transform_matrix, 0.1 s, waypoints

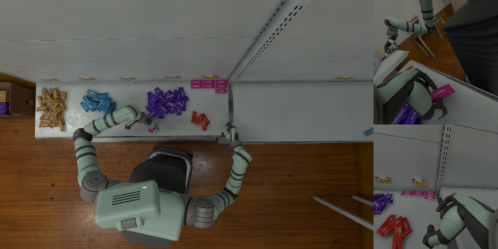R 473 -292 129, 16 59 -79, 97 -25 0, 22, tips 13 15 91, 14 63 92, 5 37 62. L 403 110 34, -17 2 -99, 14 99 0, 12, tips 14 -21 91, 15 -55 92, 5 -37 56. Base. Camera 413 -113 1174, 4 2 -100, 20 -98 -1
right matrix: 0.199 0.967 0.158 0.473 0.766 -0.255 0.590 -0.292 0.611 0.004 -0.792 0.129; gripper: 0.022; thumb: 0.013 0.015 0.091; index: 0.014 0.063 0.092; middle: 0.005 0.037 0.062
left matrix: -0.975 0.140 -0.171 0.403 0.138 0.990 0.022 0.110 0.172 -0.002 -0.985 0.034; gripper: 0.012; thumb: 0.014 -0.021 0.091; index: 0.015 -0.055 0.092; middle: 0.005 -0.037 0.056
base: 0.000 0.000 0.000

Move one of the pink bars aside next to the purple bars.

right matrix: 0.200 0.967 0.158 0.474 0.763 -0.255 0.594 -0.296 0.615 0.001 -0.789 0.127; gripper: 0.023; index: 0.013 0.062 0.091
left matrix: -0.977 0.128 -0.172 0.404 0.125 0.992 0.030 0.107 0.174 0.007 -0.985 0.034; gripper: 0.009; thumb: 0.014 -0.023 0.090; index: 0.015 -0.051 0.090
